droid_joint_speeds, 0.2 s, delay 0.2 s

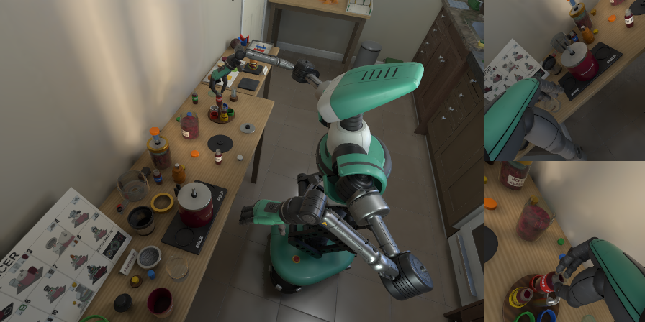R joints 98 64 -73 76 92 -67 -11, 629 -386 186, 0 0 -100, 93 37 0, 14, tips 15 33 124, 24 62 125, 6 61 125, -10 42 56, -22 42 51. L joints 110 113 -63 126 110 -82 -2, 346 392 280, 0 0 -100, -94 34 0, 96, tips 15 12 123, 21 -106 124, 4 -106 125, -13 -107 122, -28 -104 102. Torso joints 192. Base. Camera 401 794 996, 4 -66 -75, -99 -13 6

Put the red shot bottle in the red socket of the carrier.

[-0.17, -0.12, 0.00, -0.19, 0.00, 0.18, -0.12, 1.00, 0.000, 0.000, 0.000, 0.000, 0.000, 0.000, 0.000, 0.000, 0.000, 0.000, 0.000, 0.000, 0.000, 0.000, 0.000, 0.00, 0.00, 0.00, 0.00, 0.00, 0.00, 0.00, 0.00, 0.000, 0.000, 0.000, 0.000, 0.000, 0.000, 0.000, 0.000, 0.000, 0.000, 0.000, 0.000, 0.000, 0.000, 0.000, 0.000, 0.000, 0.000, 0.00]
